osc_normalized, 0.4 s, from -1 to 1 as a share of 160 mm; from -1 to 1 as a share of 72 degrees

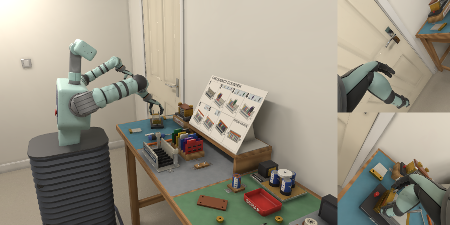R 552 82 66, -1 -2 -100, 95 -31 0, 51, tips 13 8 105, 18 71 105, 3 71 105. L 504 527 193, 0 0 -100, -99 16 0, 66, tips 13 0 105, 18 -79 105, 3 -79 105. Base. Camera -32 -1484 658, 38 87 -33, 91 -41 -2

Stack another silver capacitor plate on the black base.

[-0.002, 0.001, -0.052, 0.000, 0.000, 0.000, -0.19, -0.007, -0.125, 0.018, 0.004, 0.080, 0.006, -0.001, 0.048, 0.007, 0.000, 0.000, 0.000, 0.000, 0.000, 0.000, -0.65, 0.000, 0.000, 0.000, 0.000, 0.000, 0.000, 0.000, 0.000, 0.000, 0.000, 0.000, 0.000]
